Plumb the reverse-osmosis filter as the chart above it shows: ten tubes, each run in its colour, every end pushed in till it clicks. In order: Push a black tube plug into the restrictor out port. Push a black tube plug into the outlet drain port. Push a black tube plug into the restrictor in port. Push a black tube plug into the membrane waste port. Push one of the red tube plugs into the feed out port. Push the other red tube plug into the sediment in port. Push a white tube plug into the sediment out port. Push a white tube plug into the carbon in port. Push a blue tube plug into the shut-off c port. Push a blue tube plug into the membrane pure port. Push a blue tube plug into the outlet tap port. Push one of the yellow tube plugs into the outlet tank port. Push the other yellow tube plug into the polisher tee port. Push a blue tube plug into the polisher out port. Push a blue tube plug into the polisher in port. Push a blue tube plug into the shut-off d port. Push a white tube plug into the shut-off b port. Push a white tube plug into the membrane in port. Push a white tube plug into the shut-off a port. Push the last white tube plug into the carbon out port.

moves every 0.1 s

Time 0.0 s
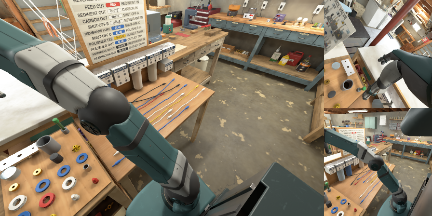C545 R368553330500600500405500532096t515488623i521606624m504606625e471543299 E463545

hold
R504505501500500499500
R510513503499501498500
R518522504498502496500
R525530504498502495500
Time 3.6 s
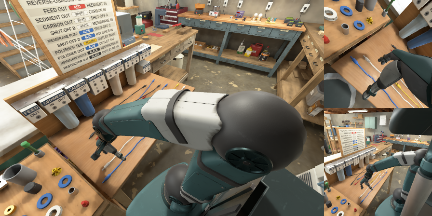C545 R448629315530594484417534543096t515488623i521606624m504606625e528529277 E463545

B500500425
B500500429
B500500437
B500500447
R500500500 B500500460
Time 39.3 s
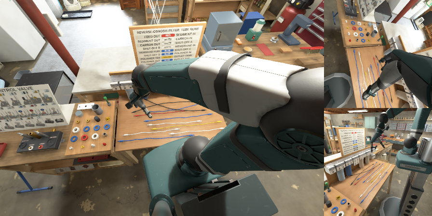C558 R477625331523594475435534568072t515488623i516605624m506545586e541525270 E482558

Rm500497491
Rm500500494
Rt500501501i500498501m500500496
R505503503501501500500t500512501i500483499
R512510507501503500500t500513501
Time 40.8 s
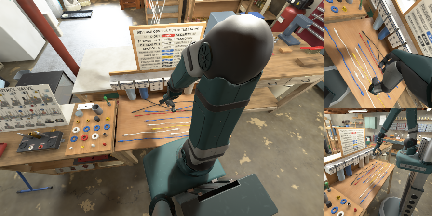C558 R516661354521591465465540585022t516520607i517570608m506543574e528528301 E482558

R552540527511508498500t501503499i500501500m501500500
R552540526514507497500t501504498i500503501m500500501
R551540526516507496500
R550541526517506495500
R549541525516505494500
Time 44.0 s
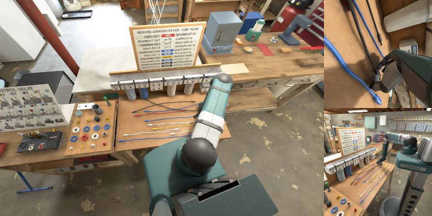C558 R594741400547588505490500599010t517526606i518559607m506543575e570606356 E482558

Ri500496501
Ri501496501
Ri500496501
Ri500495500
hold
Rt500504499i500497499m500500499
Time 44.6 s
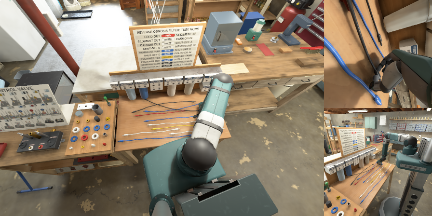C558 R594741400547588505490500599008t517526606i519553607m506543574e570606356 E482558

Rt501512496i502492495m500500497
Rt502518493i503486491
Rt502517492i503485489m500500497
Rt502518491i503482489m500500497
R500503499i503481488m500500497
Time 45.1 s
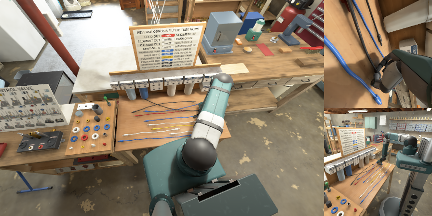C558 R594741400547588505490500599002t517532607i519555608m506543570e570606356 E482558

Rt502516490m500500497
Rm500500497
hold
Ri504481486m500500497
hold
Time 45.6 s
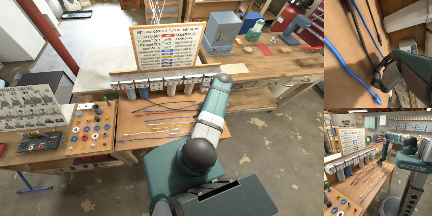C558 R594741400547588505490500599002t518533607i519555608m506543566e569606356 E482558

hold
R501493500499499500500m500501498
R501484500498498499500
R503480502496494496500t501513492i504482488m500501498
R504483502492490493500t500509494i503485490m500501498
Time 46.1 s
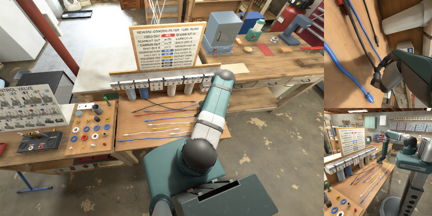C558 R594735400550587504484505599002t518533607i519555609m506545563e569601356 E482558

R507486504489486491500t499504496i502489493
R511487507487483489500i502488493
R514487510486480488500
R517487511484478487500t500504497m500500501
R519487513483476487500
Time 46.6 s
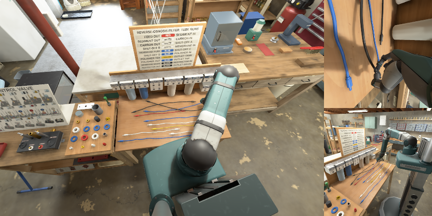C558 R602728405566575504456534583002t517533607i522555609m506545562e569594355 E482558

R519488514483475488500t501505497i499487492
R518488515484474489500t502507495i500485490
R517489515484473489500t502509494i501484489
R516491517485472490500t502511493i502482487
R514493520485472491500t501513492i504481486
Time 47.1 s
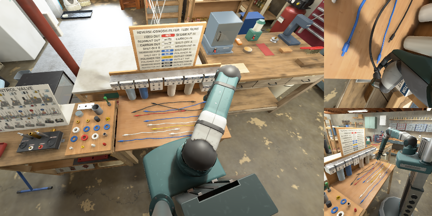C558 R611723413574564518435563542003t519533607i519555609m506545563e570593354 E482558

R511495522486472492500t501515490i505479484
R508497521487473493500
R505499520489475495500i505480485
R503501518490478496500t500515490
R501502516492481497500t499513492i504481487
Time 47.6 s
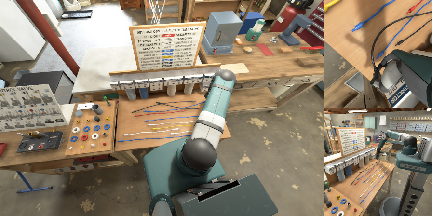C558 R614722424568563537433574498003t519533607i519555609m506545563e570601355 E482558

R500502515494484497500t499509494i504485490m500500499
R499503516497490498500t498504496i502488492
R498503517499495499500i503488492
R498502512500498500500
R499501506500499500500t499504497
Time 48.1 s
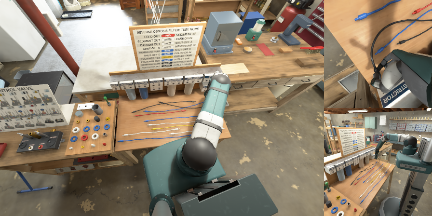C558 R613723432564563543435575486003t518532607i519555609m506545562e568609356 E482558

Rt499505496i503486491m500500501
Rt499504497i503487492
hold
hold
hold
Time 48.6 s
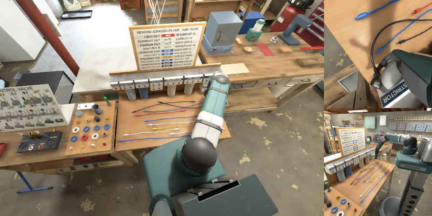C558 R613723432564563544436575486003t518532607i519555609m506545563e568609356 E482558

R498501505499495499500t499505496i503486491
R497502510499491498500t499504496i503487491
R497502511499493498500
R499500509500497499500
R499500507
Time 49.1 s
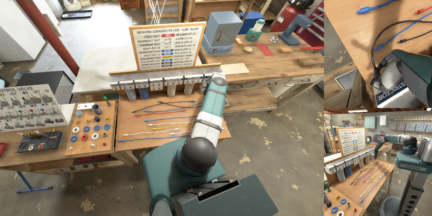C558 R612724436561563548439576479003t518532607i519555609m506545563e567613357 E482558

R499500507500499500500
R499500505
hold
Rt497506496i503486491
Rt498508495i504484489
Rt498511494i504482487
R500499503t498513492i504480485
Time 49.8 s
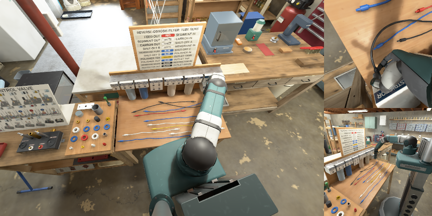C558 R612724438561563549439576479003t519532607i519555608m506545563e567615357 E482558

R500498505t499515491i505479484
R500497507
R500496508i504480485
R501496508
R501495508
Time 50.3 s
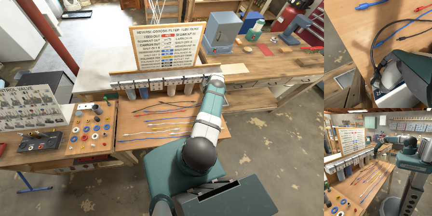C558 R612723440561563548438576478003t519533607i519555608m506545563e566618357 E482558

R501494509501499499500
R502494511
Rt501516490i504480486
R501493509
hold
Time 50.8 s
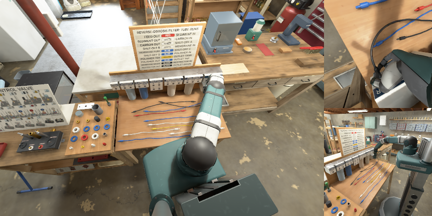C558 R612723441560563549439576478002t520534606i519556609m506545563e566619357 E482558

hold
R502494509
hold
R502495509
R502496509
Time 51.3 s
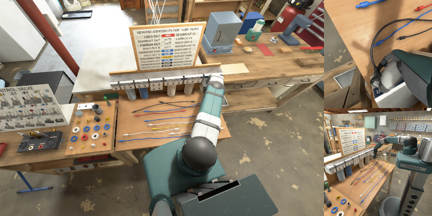C558 R612723441560563549439576478002t520534606i519556609m506545563e566620357 E482558

R501497508
R500497507
R499496506
R499495504
R500494504
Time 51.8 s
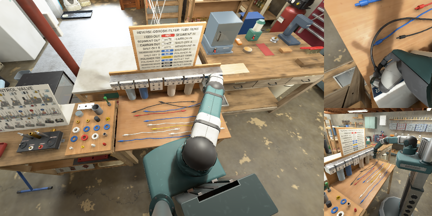C558 R611723442560563549439576478002t521534606i519556609m506545563e566620357 E482558

R501493505
R501494505
R501495505
hold
hold
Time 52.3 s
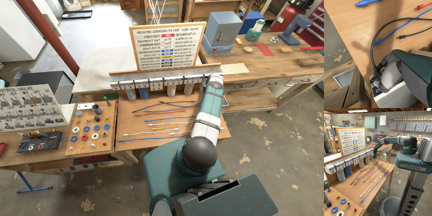C558 R612723442560563549439576478002t520534606i519556609m506545563e566621357 E482558

R502495507
R502494508
hold
hold
R501495506t499511493i503484490
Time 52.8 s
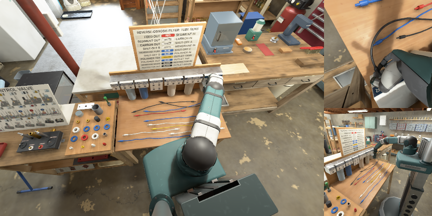C558 R612723442560563549439576478002t521534606i519556609m506545563e566621357 E482558

R501496504t500504498i501494497
R501498502t500499500i500501500
R500499501t500496501i499502500
R500499499t500494502i500504500
R498497496t497487501i498514498m500499505
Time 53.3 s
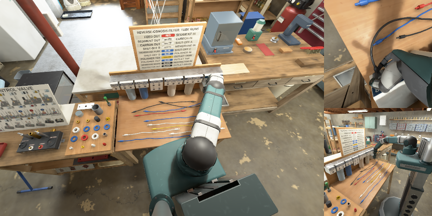C558 R612723441561562550439576479009t521529607i518561609m506545563e566620357 E482558

R495492490t497491500i499515498m500498507
R490486483t497496499i499509499m500498507
R488482475500502501500i500501500m500500506
R489480469501507502500m500500505
R492481468504515503500i500498500
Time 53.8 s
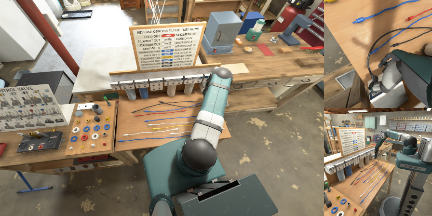C558 R607715430563562547437576484019t517523606i517571608m506543573e566599357 E482558

R493482470506521505500m500500502
R492482470508527507500
R490482468509530508500
R482484467510531509500
R472488471511531511500
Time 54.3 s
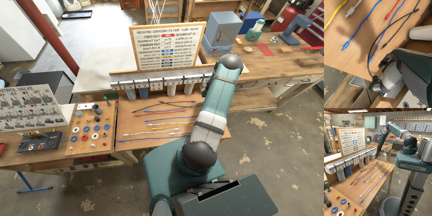C558 R600706413572565523431566530019t517523606i517570608m506543574e564579352 E482558

R460497483512530512500
R452506494513529514500
R448512502513528516500
R448513505513528517500
R448513506513527518500
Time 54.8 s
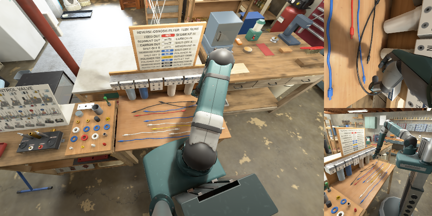C558 R576711410559580505445536575019t517523606i517570608m506543574e555575354 E482558

R448514506513526519500
R448514506512525520500
R449514506511525522500
R450513506511524523500
R450514505511524524500
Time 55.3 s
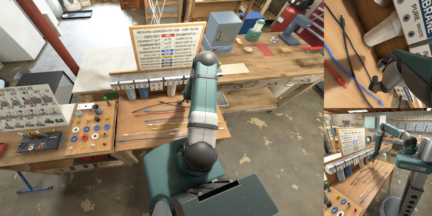C558 R550718413527596503477503597019t517523606i517570608m506543574e544581359 E482558

R450514504510523525500
R451514504510522526500
R452514503509521526500
R454515503508519526500
R458514503506517525500
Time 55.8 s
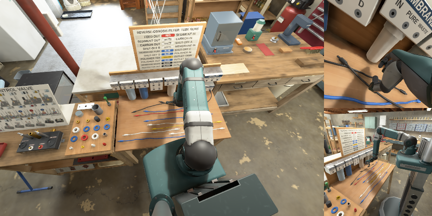C558 R525726416486598516517487598019t517523606i517570608m506543574e532591362 E482558

R463512503505515523500
R469509502504512519500
R474508501503509515500
R478507502502505510500
R482506502501501506500
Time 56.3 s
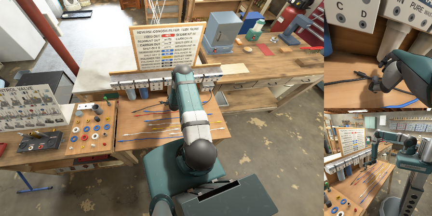C558 R510730417463590525536490593019t517523606i517570608m506543574e524600364 E482558

R488503501501500503500
R494501500
hold
hold
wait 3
R493504504500498499500t500505500i500495500
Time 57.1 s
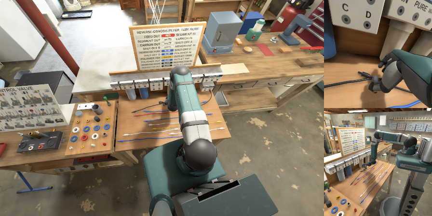C558 R507731417461589525536489593019t517523606i517570608m506543574e522601364 E482558

R486510508499496498500
R483515510499495497500i500495500
R484517509499495497500i501495500
R490517505t500501500i501495500
R496514502t500497500i501495500
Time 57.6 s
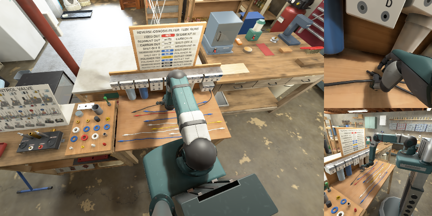C558 R500738421463591521529490595010t517529606i518563608m506543574e518609363 E482558

R500508500i501495500
Ri500495500
Ri500495500
Ri500495500
Ri501495500
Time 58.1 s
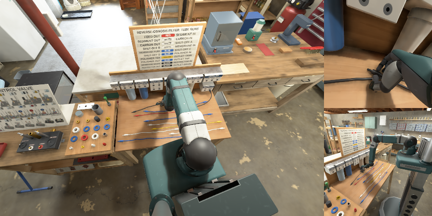C558 R500740421463590521529490595010t517526606i518556608m506543574e518611363 E482558

Rt500501500i500499499
Rt500506498i501496497m500500499
Rt501513496i502490494m500500497
Rt502518492i503485490
Rt502518491i504483488m500500497
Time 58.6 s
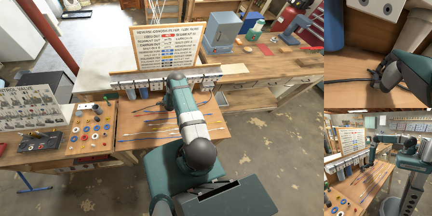C558 R500740421463590521529490595004t518530607i519554608m506543572e518611363 E482558

Rt502520489i505480486m500500497
Rt501520488m500500497
R500501500500500500500t501520487m500500497
R500501500t501521486i505479485m500500497
hold
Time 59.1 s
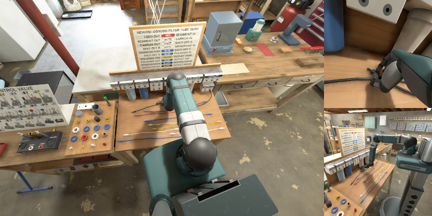C558 R500740421463590521529490595003t519531609i519554609m506544567e518611364 E482558

Rm500500497
hold
hold
R503491496t501521485m500501498
R507482491498501500500
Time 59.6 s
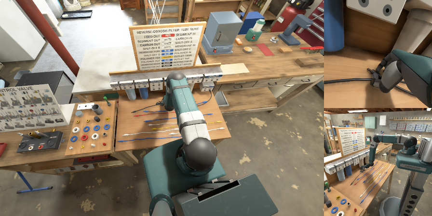C558 R501739420463591521529490595003t519531609i519554609m507544564e518609363 E482558

R513485482495502499500
R517498475491502498500
R513510480492502499500
R506515491495501499500
R502512497
